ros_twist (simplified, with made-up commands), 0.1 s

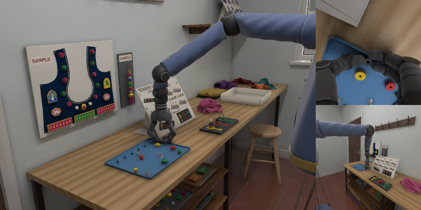R 843 -153 14, 0 0 -100, -88 -48 0, 9, tips 0 -19 159, 15 9 160, -15 17 161. Camera 3 915 581, 61 -75 -26, -78 -62 -4

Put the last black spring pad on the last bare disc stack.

twist: {linear: {x: -0.006, y: -0.008, z: 0.092}, angular: {x: 0.00, y: 0.00, z: 0.00}}
gripper: {position: 0.000}
thumb: {thumb_x: 0.000, thumb_y: 0.010, thumb_z: -0.001}
index: {index_x: 0.000, index_y: 0.000, index_z: 0.000}
middle: {middle_x: 0.000, middle_y: 0.000, middle_z: 0.000}
